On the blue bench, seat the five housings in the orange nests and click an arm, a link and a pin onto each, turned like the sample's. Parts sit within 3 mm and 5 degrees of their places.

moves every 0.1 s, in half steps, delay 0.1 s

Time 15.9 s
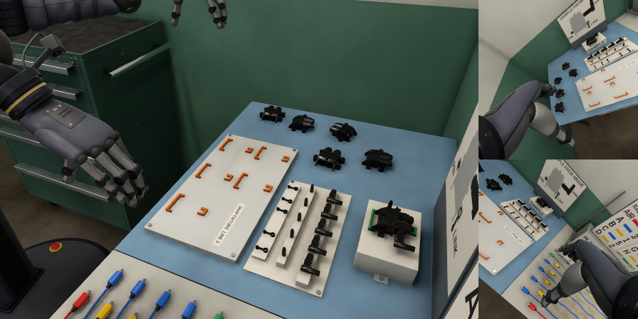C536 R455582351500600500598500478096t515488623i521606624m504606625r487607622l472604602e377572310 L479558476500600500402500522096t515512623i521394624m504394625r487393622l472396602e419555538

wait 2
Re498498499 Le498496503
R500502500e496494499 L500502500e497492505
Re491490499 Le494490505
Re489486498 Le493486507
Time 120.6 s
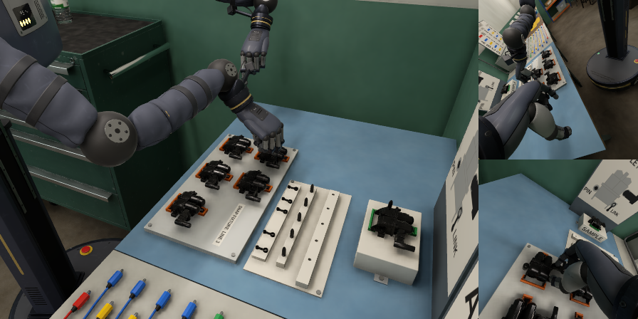C536 R521626438505599512588501452012t515528624i515566626m506543574r490541565l479539559e449580378 L512607510500600500533500594045t515494624i515412626m506456574r490460566l478461560e449540542

R500500500r500500501
R500500500
R503506499
R504514498
R504518498
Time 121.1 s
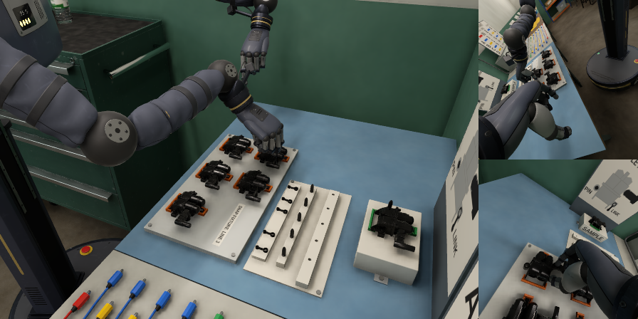C536 R522627438505599512588501452011t515528624i515565625m506543574r490541566l479539560e449580379 L512607510500600500533500594045t515494624i515412626m506456574r490460566l478461560e449540542

R501520498
R498526499
R497528501
R497530501i499504501
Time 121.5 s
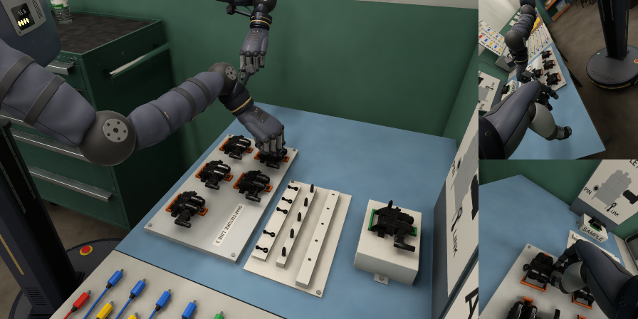C536 R523628438507599512587499452010t515528624i515563625m506543574r490541566l479539560e449580379 L511607510501600500534500594045t515494624i515412626m506456574r490460566l478461560e449540542

hold
Ri499505501
Ri499506502
R497522501t500499500i499508502
R497496498i499509502e506494492
R502470487502500501500e510490478
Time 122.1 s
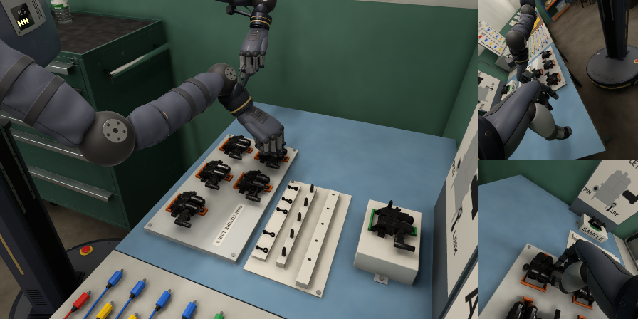C536 R522628438506599512588500452013t514527624i515567626m506544574r490541566l479539560e449580379 L511607510501600500533500594045t515494624i515412626m506456574r490460566l478461560e449540542

R520464449500498490500
R531476412499494480500i500498500
R534494393498492474500i500496499
R533506394499492473500e475502408
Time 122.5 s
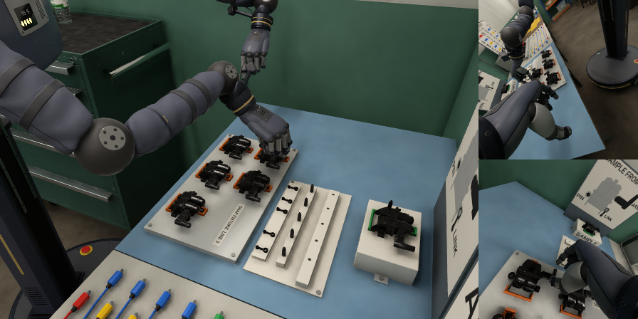C536 R528623422518598511588489455014t514527624i515569626m506544574r490541566l479539560e447580364 L511607510500600500533500594045t515494624i515412626m506456574r490460566l478461560e449540542

R527524421500496478500e476502433
R517536451500498486500i500499500
R509524477
R503508492
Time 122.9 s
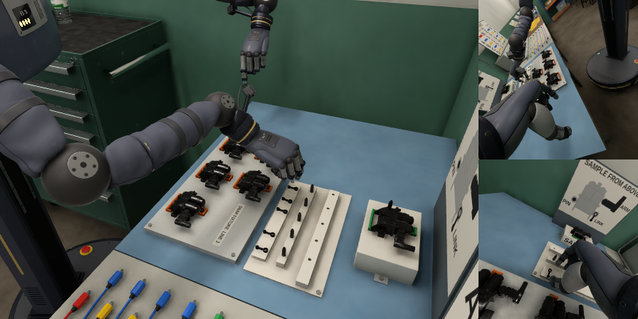C536 R533628410529595511588479457013t514527624i515567625m506544574r490541566l479539560e443581354 L512607510500600500533500594045t515494624i515412626m506456574r490460566l478461560e449540542

hold
hold
R502510508500498500500
R504518515
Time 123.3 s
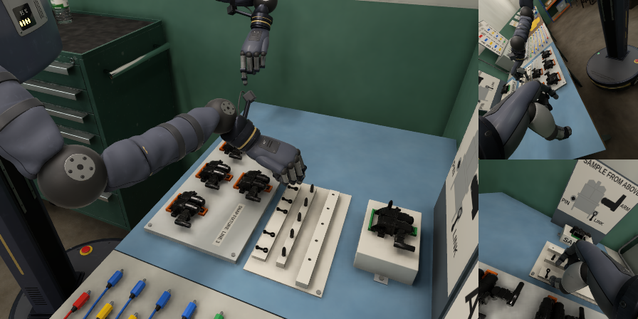C536 R533629410529595512588479457013t514527624i515567625m506544574r490541566l479539560e443581355 L512607510500600500533500594045t515494624i515412626m506456574r490460566l478461560e449540542

R505522513
R503520509
R501516503
R499512502
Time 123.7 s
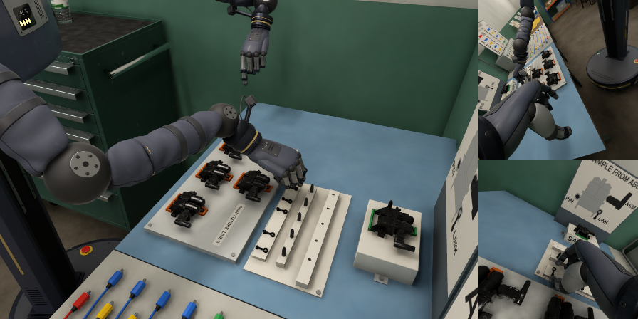C536 R534633412529595512588479458013t514527624i515567625m506544574r490541566l479539560e443582358 L512607510500600500533500594045t515494624i515412626m506456574r490460566l478461560e449540542

R500508500
hold
hold
Rt500504500i500496500
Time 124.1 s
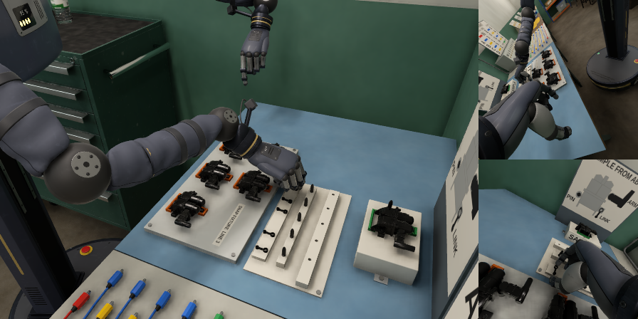C536 R534634412529595512588479458013t514527624i515567625m506544574r490541566l479539560e443583358 L512607510500600500533500594045t515494624i515412626m506456574r490460566l478461560e449540542

R500500500t500505500i500495500
Ri500495500
Rt501501499i501498499
R500500500t501503499i501496499m500500498r500500498l500501498
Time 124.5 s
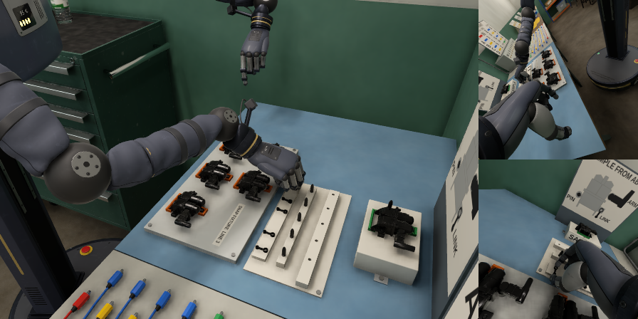C536 R534634413529595512588478458008t515531624i515563626m506544574r490541566l479539560e443583358 L512607510500600500533500594045t515494624i515412626m506456574r490460566l478461560e449540542

Rt501504499i501496499m500500497r500500497l500500498
Rm500500497r500500497l500500497
Rm500500497r500500497l500500498
Ri500496499m500500497l500501498
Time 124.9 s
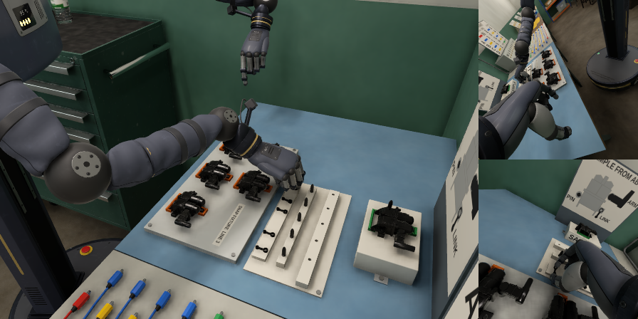C536 R534634413529595512588478458006t515532624i516562625m507544571r490541563l479539557e443583358 L512607510500600500533500594045t515494624i515412626m506456574r490460566l478461560e449540542

R500498500r500501498
R500492500l500501499
R500480500
R497458505
